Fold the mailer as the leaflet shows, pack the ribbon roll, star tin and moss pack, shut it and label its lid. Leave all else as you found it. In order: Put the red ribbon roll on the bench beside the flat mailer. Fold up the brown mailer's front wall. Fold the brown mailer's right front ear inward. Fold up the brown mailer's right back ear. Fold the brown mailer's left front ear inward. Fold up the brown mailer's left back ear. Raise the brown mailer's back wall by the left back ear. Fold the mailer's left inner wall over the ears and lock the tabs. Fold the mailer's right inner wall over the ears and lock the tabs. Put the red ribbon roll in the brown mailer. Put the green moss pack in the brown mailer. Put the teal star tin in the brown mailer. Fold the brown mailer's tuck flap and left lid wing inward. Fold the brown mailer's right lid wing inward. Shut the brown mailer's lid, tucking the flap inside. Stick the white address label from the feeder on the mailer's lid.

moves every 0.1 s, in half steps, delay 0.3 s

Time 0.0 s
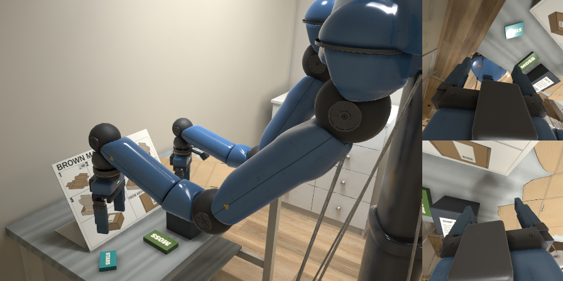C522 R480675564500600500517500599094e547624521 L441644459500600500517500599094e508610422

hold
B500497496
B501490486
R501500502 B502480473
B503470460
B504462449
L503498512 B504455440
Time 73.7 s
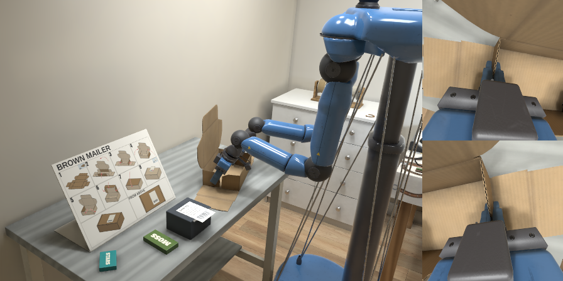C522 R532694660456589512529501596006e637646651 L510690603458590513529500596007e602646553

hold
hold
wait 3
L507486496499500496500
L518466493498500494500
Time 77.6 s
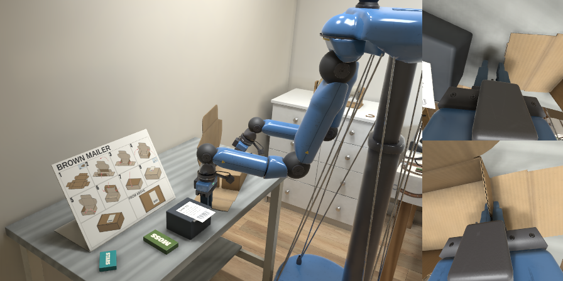C522 R532694660456589512529501596006e637646651 L504696556502600500537499593023e582643552

L503500516514500528500
L503498513516502534500
L505496515516500534500
L507492515511488522500
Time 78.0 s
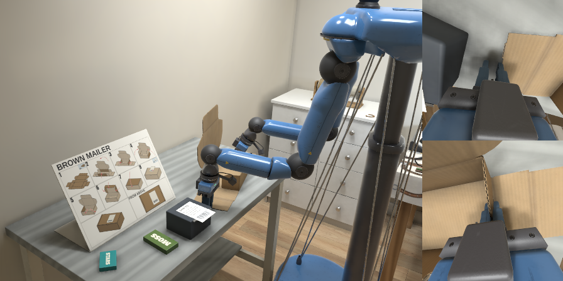C522 R532694660456589512529501596006e637646651 L504696558493600501536502593020e585644552

L512486516508476509500
L510480521506482500500
L508474525504492499500
L509468532
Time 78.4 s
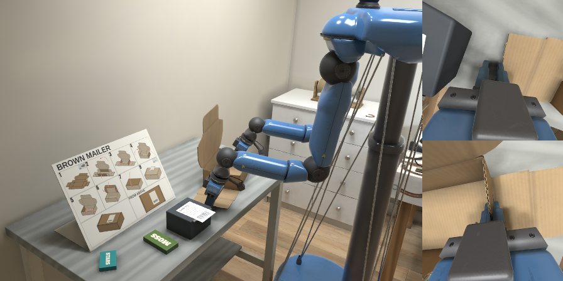C522 R532694660456589512529501596007e637646651 L504695558472596507528502596020e599646551

L510468536503500497500
L512474538
L509482535
L508496525
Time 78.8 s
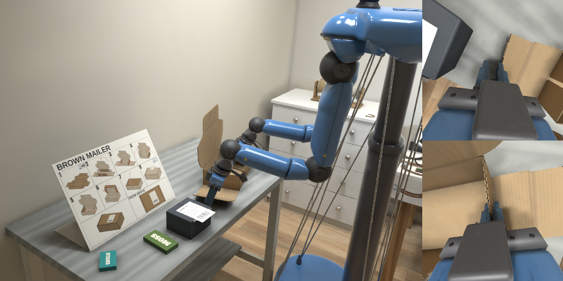C522 R532694660456589512529501596007e637646651 L506687561470595505522502598019e601646552

hold
hold
L497502503
R501518502504502502500
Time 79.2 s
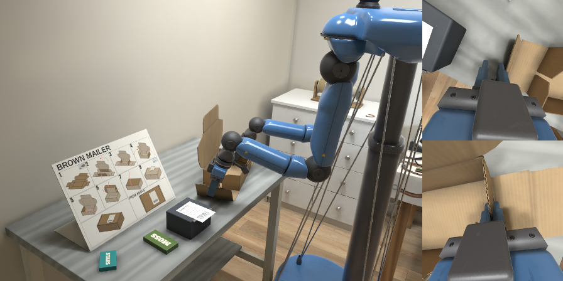C522 R532694660456589512529502596007e637646651 L507683566471596506522500597022e600646552

hold
L497502503500500500540
L498502501500500500540
L498502501500500500540
L498502501500500500540
L498502501500500500540
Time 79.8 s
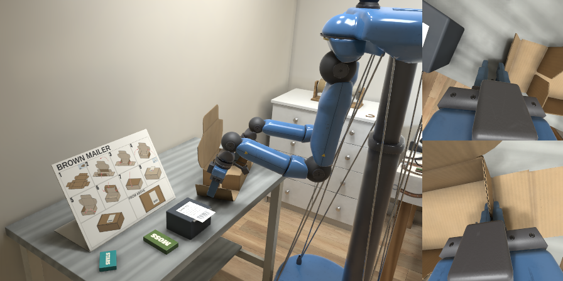C522 R532694660456589512529502596007e637646651 L507683567471596506522500597022e601646552

hold
hold
hold
L495498507502500499500
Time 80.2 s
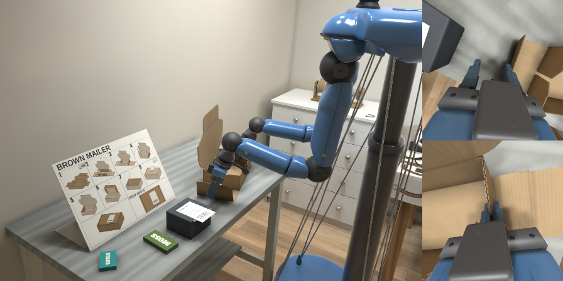C522 R532694660456589512529501596007e637646651 L508683566471595507522500597061e601646552

L494486521503506497500
L495474534505510496500
L496472538507510496500
L497472539510510496500
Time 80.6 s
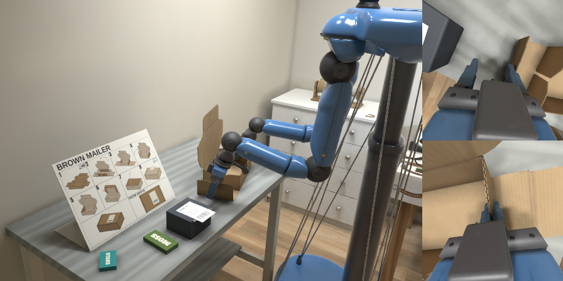C522 R532694660456589512529501596007e637646651 L507683567472596508523499597064e601646552

L502472548517510496500
L507478557526510496500
L513494560536512495500
L514514559544514496500
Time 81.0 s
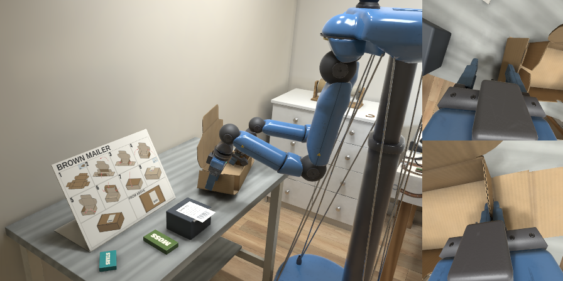C522 R532694660456589513529501596007e637646651 L508676576475596516531492595064e597646553

L516530552549516495500
L517532547546516498500
L519518547532512504500
L519504550518506506500
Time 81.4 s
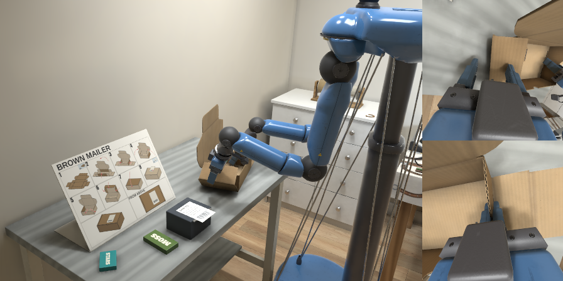C522 R532694660456589513529501596007e637646651 L511676589481587545539465585064e597646552

L518498551507502508500
L514498549501500507500
L510496542500500506500
L508498530501500504500
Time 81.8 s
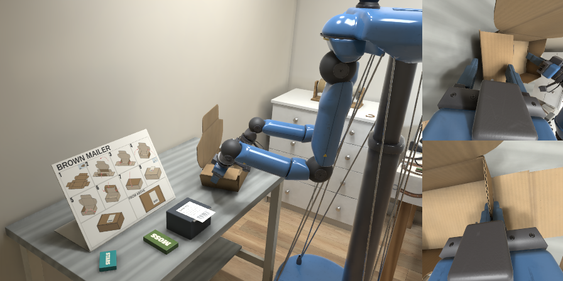C522 R532694660456589513529501596007e637646651 L515678599483575563546449573064e602646552

hold
L498502504
hold
hold
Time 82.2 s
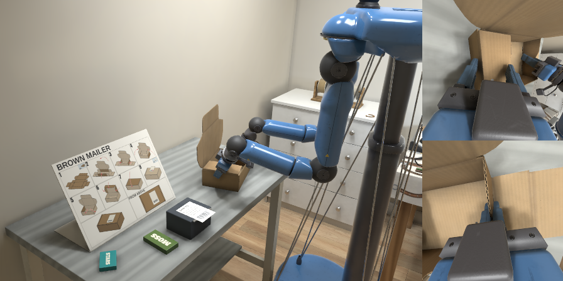C522 R532694660456589513529501596007e637646651 L517677607479574564548451573065e606646551

L494508500487494506484
L490514498474486512500
L489516499465480517500
L489518502459476520500
L490522504459474520500
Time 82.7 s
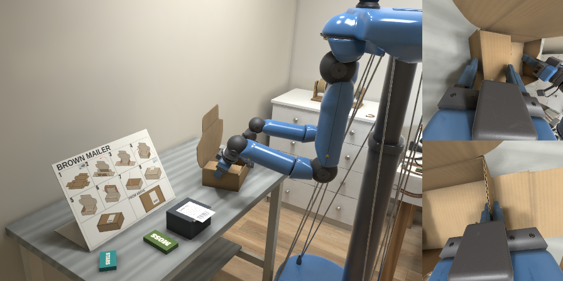C522 R532694660456589513529501596007e637646651 L517677607477576560548455575064e606646551

L491526502460476518500
L490532495466478516500
L490536488471482512500
L490532485474484509500
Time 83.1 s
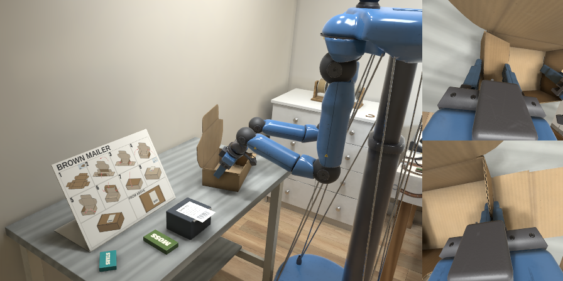C522 R532694660456589513529501596007e637646651 L515681607457585531537485592049e608646549

L491522484480486507500
L494512490490492504500
hold
hold
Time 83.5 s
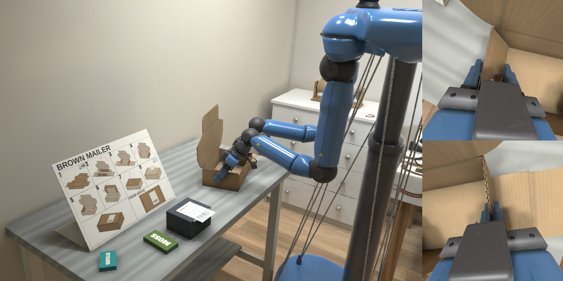C522 R532694660456589513529501596007e637646651 L514688605446584504524511597049e605646551

hold
L495506494497500500478
L495508491494498500500
L495508491
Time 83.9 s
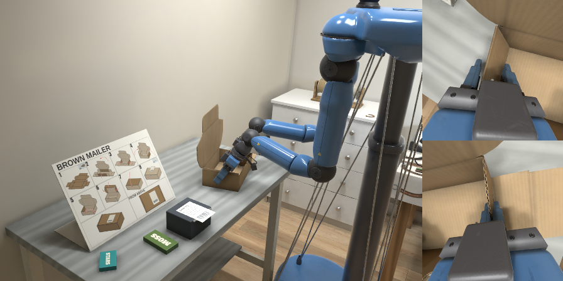C522 R532694660456589513529501596006e637646651 L514688604444583498520515597049e605646551

L494506490496498501500
L493508495494496502500
L493510492491494502500
L492510491
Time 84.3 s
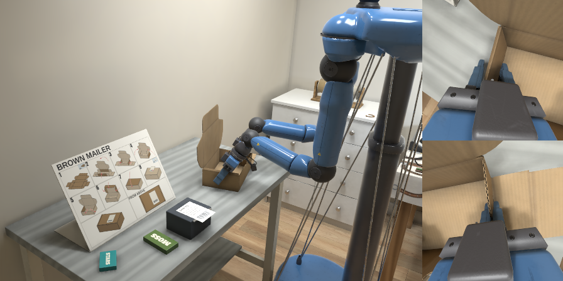C522 R532694660456589513529501596006e637646651 L513689602444583497519517597033e605646551

L492512491494496502493
hold
L493510495496496501505
hold
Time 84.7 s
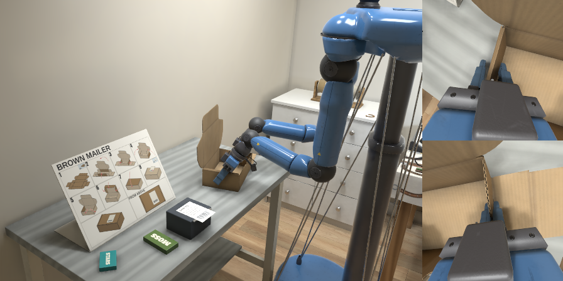C522 R532694660456589513529501596006e637646651 L513689602444583494518519596031e605646551

L495508497496498501507
hold
hold
hold
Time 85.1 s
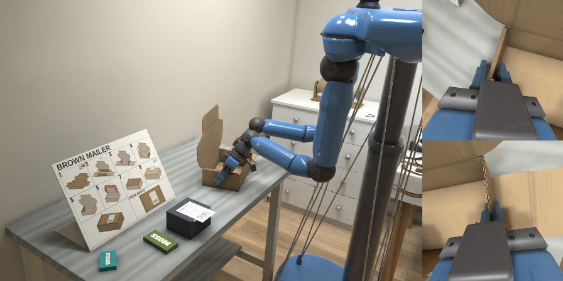C522 R532694660456589513529501596006e637646651 L513689601444582493517520596029e604646552

hold
hold
L493512498
L494516500
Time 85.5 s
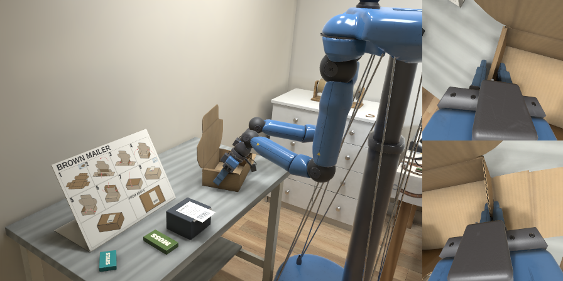C522 R532694660456589513529501596006e637646651 L513689601444582492517521596029e604646552

L496520498
L496524498
L496524498
L496522498
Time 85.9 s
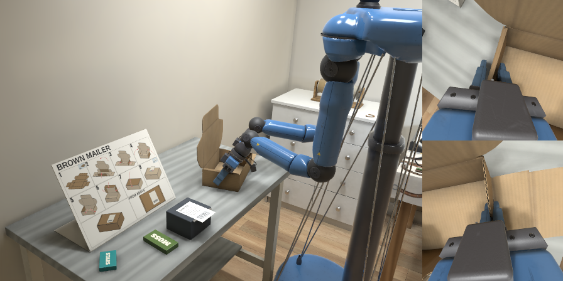C522 R532694660456589513529501596006e637646651 L513689601443582492517521596028e604646552

L497522500
L497522500
L497522500
L497522500
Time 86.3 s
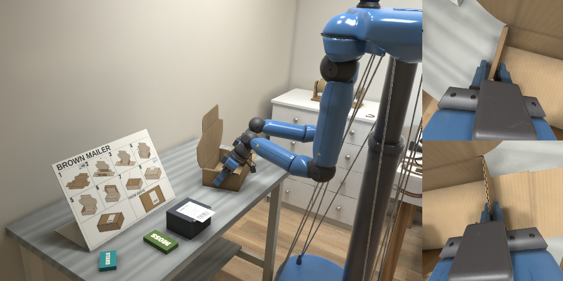C522 R532694660456589513529501596006e637646651 L513690601443582493517521596029e604646552

L497524500
L497526500
L497530500
L497534500
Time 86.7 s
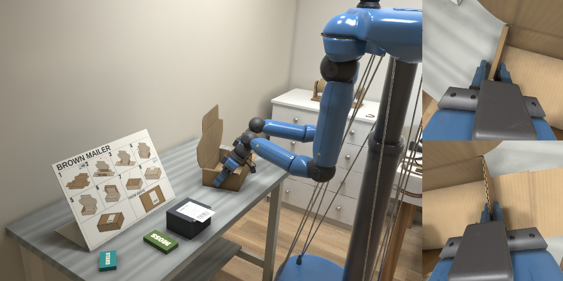C522 R532694660456589513529501596006e637646651 L513691601444582492517521596029e604646552

L497536500
L497538500
L496538501
hold
